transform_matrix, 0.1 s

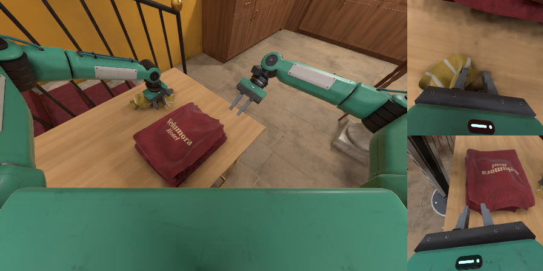R 521 -133 959, -50 59 -63, 66 73 16, 28. L 667 239 841, 6 6 -100, -72 69 0, 36. Base. Head 0 57. Camera 125 0 1383, 54 0 -84, 0 -100 0
right matrix: -0.561 0.661 -0.498 0.521 0.339 0.732 0.591 -0.133 0.755 0.163 -0.635 0.959; gripper: 0.028
left matrix: -0.687 -0.725 0.055 0.667 -0.722 0.689 0.063 0.239 -0.084 0.003 -0.996 0.841; gripper: 0.036
base: 0.000 0.000 0.000
head: 0.002 1.001

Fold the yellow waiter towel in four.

right matrix: -0.562 0.661 -0.498 0.521 0.338 0.732 0.591 -0.133 0.755 0.164 -0.635 0.959
left matrix: -0.688 -0.724 0.057 0.667 -0.721 0.690 0.063 0.239 -0.085 0.002 -0.996 0.831
head: 0.002 0.999
